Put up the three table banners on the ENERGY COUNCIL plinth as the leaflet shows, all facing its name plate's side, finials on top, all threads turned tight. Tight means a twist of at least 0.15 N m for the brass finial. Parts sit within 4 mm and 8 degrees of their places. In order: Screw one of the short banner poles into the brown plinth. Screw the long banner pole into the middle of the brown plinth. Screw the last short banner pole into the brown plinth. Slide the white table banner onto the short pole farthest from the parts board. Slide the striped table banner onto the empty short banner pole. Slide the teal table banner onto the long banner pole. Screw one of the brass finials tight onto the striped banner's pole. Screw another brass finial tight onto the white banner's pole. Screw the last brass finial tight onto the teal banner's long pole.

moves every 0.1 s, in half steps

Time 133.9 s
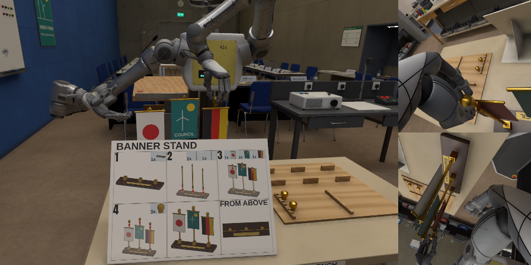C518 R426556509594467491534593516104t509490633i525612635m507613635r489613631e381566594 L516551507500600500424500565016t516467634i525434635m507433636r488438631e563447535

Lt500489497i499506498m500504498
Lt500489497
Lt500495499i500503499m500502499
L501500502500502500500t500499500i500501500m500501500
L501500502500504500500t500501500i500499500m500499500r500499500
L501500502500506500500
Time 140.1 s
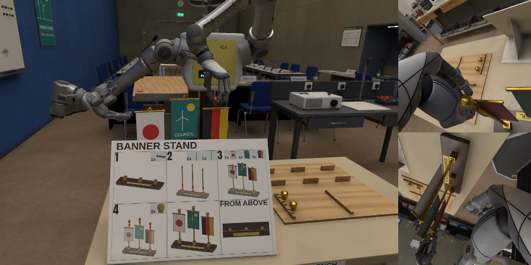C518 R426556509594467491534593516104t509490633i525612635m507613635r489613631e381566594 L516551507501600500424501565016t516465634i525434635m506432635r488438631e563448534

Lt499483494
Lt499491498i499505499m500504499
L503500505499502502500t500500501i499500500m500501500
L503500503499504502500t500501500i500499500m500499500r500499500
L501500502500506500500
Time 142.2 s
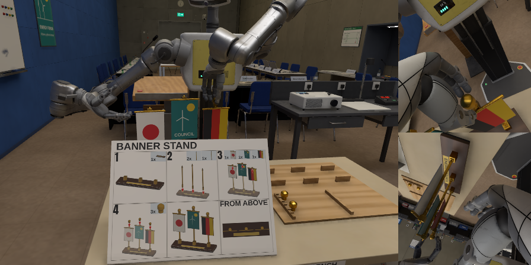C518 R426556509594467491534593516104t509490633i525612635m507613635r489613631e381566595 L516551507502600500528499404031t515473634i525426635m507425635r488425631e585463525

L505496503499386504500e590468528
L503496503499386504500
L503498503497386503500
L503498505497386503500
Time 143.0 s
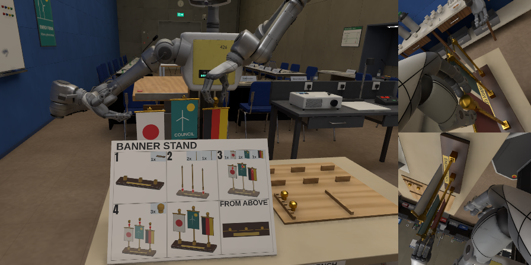C518 R426556510594467491535593516104t509490633i525612635m507613635r489613631e381566595 L517551507500600501591499542031t515473634i525426635m507425635r488425631e602444541

L505498503496450499500t500497500i500503500m500503500r500503500
L503498503t501496500i500505500m500504500r500504500
L501498502498498499500t501496500m500504500r500504500
L503498503499506502500t501496500i500505500m500504500r500504500
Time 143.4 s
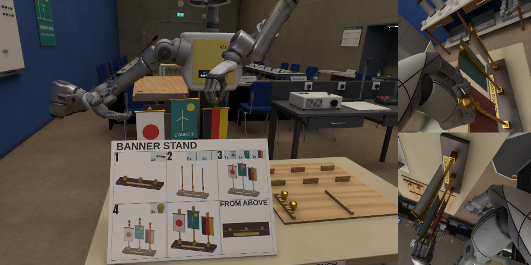C518 R426556509594467491534593516104t509490633i525612635m507613635r489613631e382566594 L517551507501600500579499561024t515469634i525430635m507429635r488428631e598441542

L503498503499518502500i500504500m500504500r500504500
L503498503498536499500t500497500m500504500r500504500
L501498502500562500500t500494499i499503499m500501500r500505500
L499500502500590500500t502480493i498510496m499504498
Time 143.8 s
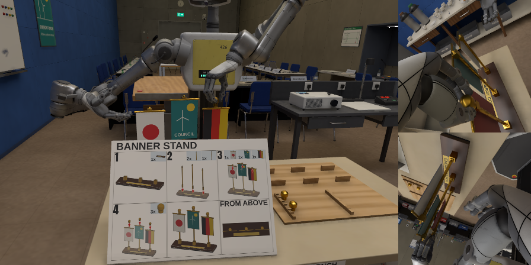C518 R426556509594467491534593516104t509490633i525612635m507613635r489613631e382566595 L517551508500600500592500538019t516468634i525433636m507432635r488433631e603445541

L502500501500606500500t503469487i498517493m499507496r500503500
L504500499502610501500t503473489i498515494
L502498501502612501500t502474490i498517494m500510496r500502500
L499498502502612501500t502475490
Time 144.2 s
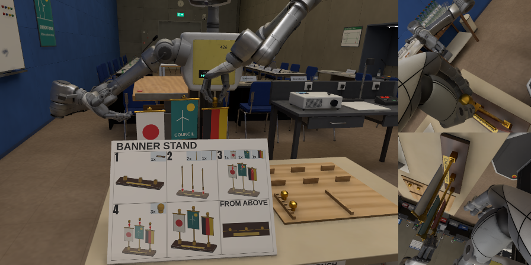C518 R426556509594467491534593516104t509490633i525612635m507613635r489613631e381566595 L517551507500600499596500471015t516464633i525434635m506431635r488436631e602456533

L499498502501612498500t502475490
L499498502501612498500t501476491i498515495m500509497
L499500502501612498500t501478492i498514495
L499500504501612498500t501480493i498513496m500508497e396528478
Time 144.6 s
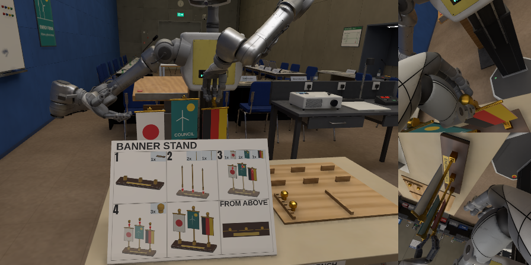C518 R426556509594467491534593516104t509490633i525612635m507613635r489613631e381566595 L517551507499600499536500407015t516464633i525434635m506431635r488438631e586464525

L499500504501612498500t500482493i498512496
L499500504501612496500t500483494i498511496m501507497
L499500504499612498500t500484495i498510497e409500506
L499500504499612498500t500484495
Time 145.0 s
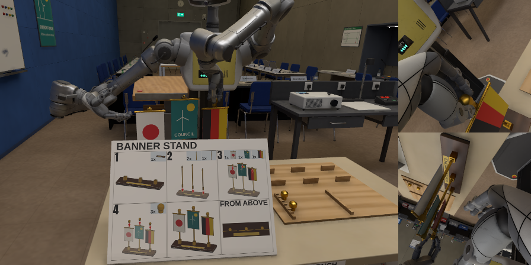C518 R426556509594467491534593516104t509490633i525612635m507613635r489613631e381566595 L517551507499600501466500406015t516465633i525434635m506431635r488438631e568466524

L501500504499612498500t500483495m500507498
L500500506499612498500t500483494
L501500504499612498500t500483495m500506498e462464525
L501500504498612499500t500484495
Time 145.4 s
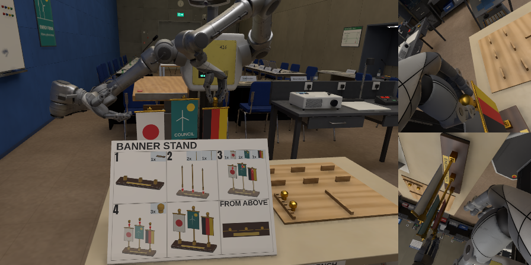C518 R426556509594467491534593516104t509490633i525612635m507613635r489613631e381566595 L516551507500600500405500470016t516465634i525434635m506431635r488438631e559460528

L501500504498612499500t499484495
L503500505500612500500t499484495i499509497e508458523
L503500505501600498500t499485495
L501500504498580499500t499485495
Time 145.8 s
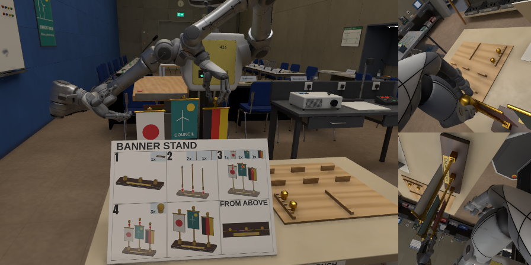C518 R426556509594467491535593516104t509490633i525612635m507613635r489613631e381566594 L516551507500600500411500546016t516465634i526435635m506431635r488438631e561451533

L501500504498550499500t499485495
L501500504500524500500t499485495
Lt499484495
Lt499484495i498509497
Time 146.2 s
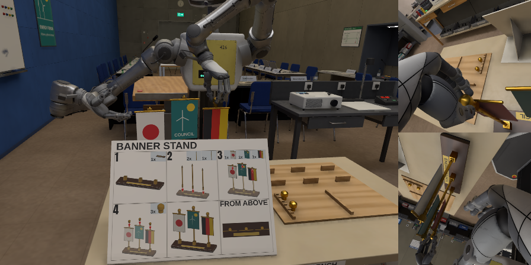C518 R426556509594467491534593516104t509490633i525612635m507613635r489613631e381566594 L516551507501600500424500565016t516465634i526435635m507431635r488438631e564449534

Lt499486496i498508498
Lt499493498i499504499m500503499
L503500503500502500500t500499500i501500500m500501500
L503500503500504500500t500501500m500499500r500499500
L501500502500504500500i500499500
L501500502500492500500t500501500i499499500m500499500r500498500
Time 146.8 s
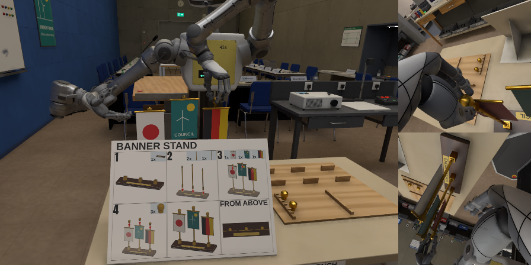C518 R426556509594467491534593516104t509490633i525612635m507613635r489613631e381566595 L516551507501600500425501567019t516467634i526434635m506430635r488437631e564448534

L501498502499468502500i499498500m500499500r500498500
L501498502499438502500t499504500i500494500m500495500r500494500
L501500502500410500500t499506500i500493500m500494500r500491500
L501500502500394500500t499505500m500496500r500491500e468544481
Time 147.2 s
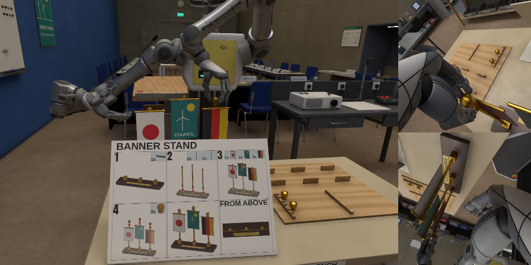C518 R426556509594467491534593516104t509490633i525612635m507613635r489613631e381566595 L516551507500600500405500531028t515471634i526428636m506426635r488431631e560453532

L502500501500388500500m500499500
L502498501500386500500i499499500m500501500
L504498501500386500500
L504500501500388500500e525540476
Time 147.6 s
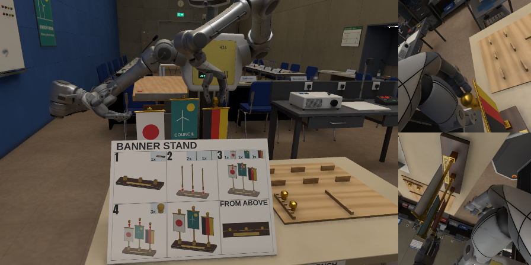C518 R426556509594467491534593516104t509490633i525612635m507613635r489613631e381566595 L516551507501600499413500451032t515473634i525425636m506425635r488425631e560462527

L504500501499388502500
L504500501499386502500
L506498502501386502500e570514488
L505498503501388502500
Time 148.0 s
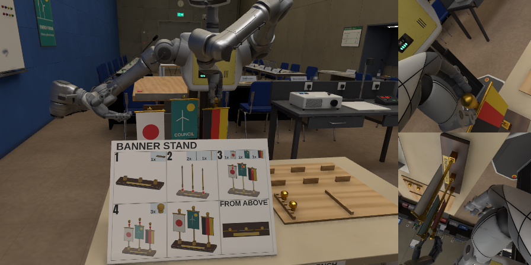C518 R426556509594467491534593516104t509490633i525612635m507613635r489613631e381566595 L516552507501600500477500403032t515473634i525425636m506425635r488425631e571466524

L505498503499386502500
L505498503499386502500
L505498503499386502500e594476521
L503498503499386504500
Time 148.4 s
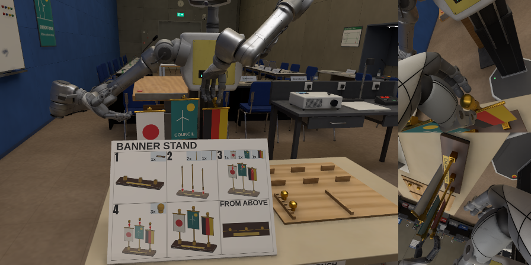C518 R426556509594467491534593516104t509490633i525612635m507613635r489613631e381566595 L517552507502600500556499417032t515473634i525425636m506425635r488425631e590462527

L503496503499386504500
L503496505499386504500
L505496505498386501500
L503496505498388501500
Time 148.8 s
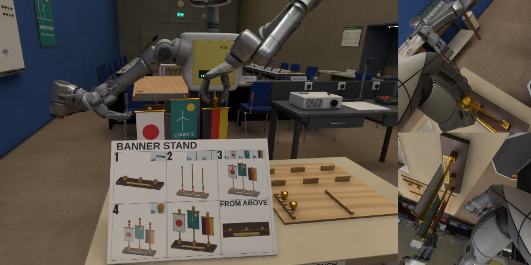C518 R426556509594467491534593516104t509490633i525612635m507613635r489613631e381566595 L517552507501600501599499485032t515473634i525425636m506425635r488425631e604453535

L501496504498388501500
L503498505498398501500
L505498505496420501500
L503498503496450501500t501497500i500504500m500504500r500503500
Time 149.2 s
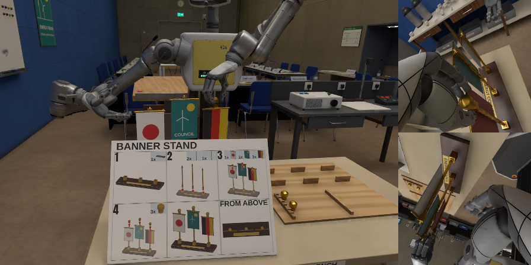C518 R425556510594466491535593516104t509490633i525612635m507613635r489613631e381566595 L517551507500600501584499554032t515473634i525425636m506425635r488425631e600442542

L503498503t501495500i500505500m500505500r500504500
L503498503498500499500i500506500m500505500r500504500
Lt501496500i500506500m500505500r500504500
L503498503500516500500t500497500m500504500r500504500
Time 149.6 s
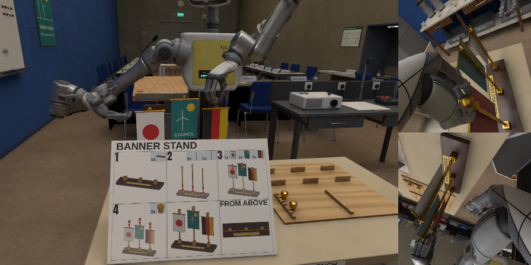C518 R426556509594467491534593516104t509490633i525612635m507613635r489613631e381566594 L517551507500600500580500560021t515469634i525432636m506431636r488430631e598441542

L501498504500536500500t500499500r500504500
L501498502500564500500t501488496i499507497m500503498r500506500
L502500501500590500500t502475491i498513495m500506497
L504500499500606500500t503472489i498515494m500508496
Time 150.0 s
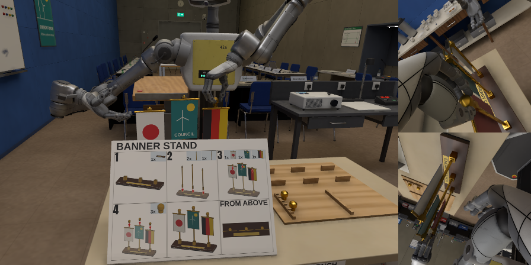C518 R426556509594467491534593516104t509490633i525612635m507613635r489613631e381566594 L517551508501600500598499521017t516466633i525434635m506432635r488436631e604448539

L502498499502610501500t502474491
L502498501502610501500t502474490m500510496r500501500
L499498502502612501500t502475491
L499500502502612501500t502477491i498514495m499509496
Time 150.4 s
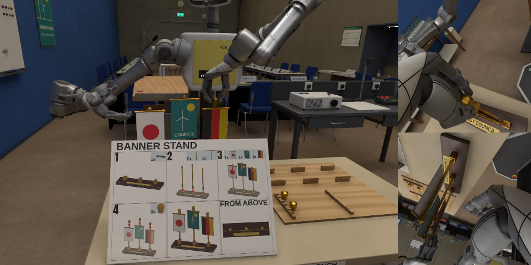C518 R426556509594467491534593516104t509490633i525612635m507613635r489613631e381566595 L517551507500600499583500444016t516465633i525434635m507432635r488438631e600459530

L499500502501612498500t501479493i498513496m499508497
L499500504501612498500t501481493i498512496e398532470
L499500504501612498500t501482494i498511496
L499500504501612498500t501484495i499510497
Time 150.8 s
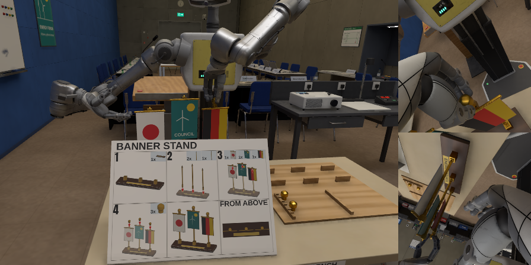C518 R426556509594467491534593516104t509490633i525612635m507613635r489613631e381566595 L517552507499600500517500401016t516465633i525434635m506432635r488438631e582466524

L499500504499614498500t500484495m501507498e400510496
L499500504499612498500t500485495
L498500506499612498500t500485495i498509497
L498500506499612498500t500485495e431480519
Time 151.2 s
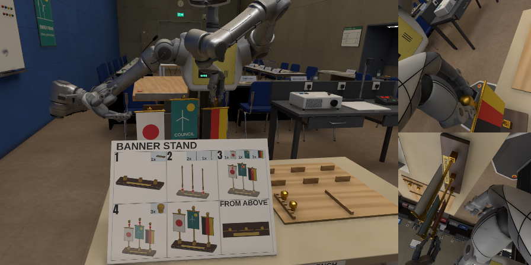C518 R426556509594467491534593516104t509490633i525612635m507613635r489613631e381566595 L516552507499600500439499420016t516466634i525435635m507432636r488438631e566466524

L501500504499612498500t500485495i498508497
L501500504499612498500t500485495
L501500504499612498500t500484495i499509497
L501500504498612499500t500483495e491456525
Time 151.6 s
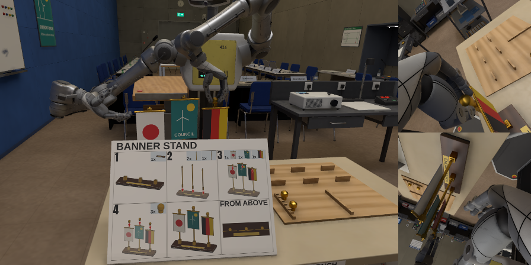C518 R425556509594466491535593516104t509490633i525612635m507613635r489613631e381566595 L516552507500600500401500489016t516466633i525435635m507432636r488438631e559459529

L501500504500612500500t500482494i499510497m500507497
L500500506500600500500t500482494
L500500506498578499500t500483495
L501498504498552499500t500483495i498509497
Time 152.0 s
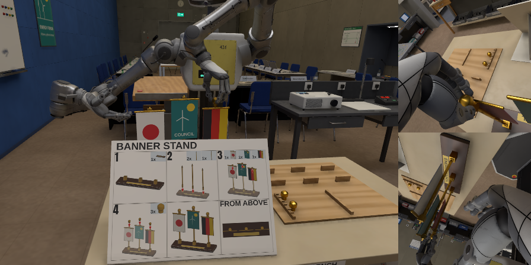C518 R426556509594467491534593516104t509490633i525612635m507613635r489613631e382566594 L516552507500600500417500556016t516466633i525435635m507432635r488438631e563451533

L501498504500524500500t500483495
Lt500483494
Lt499489497i499505498m499505498
Lt499489497
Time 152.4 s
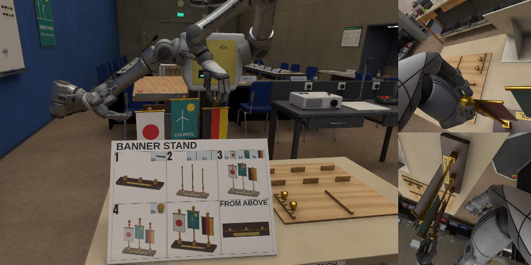C518 R426556509594467491534593516104t509490633i525612635m507613635r489613631e381566595 L516552507500600500424500565016t516466634i525434635m506432635r488438631e564450533

Lt500495499i499503499m500503499
L503500503500504500500t500499500i500501500m501500500
Lt500500499i500500501r500499500
L501500502500504500500t500500499i500499500m500499500
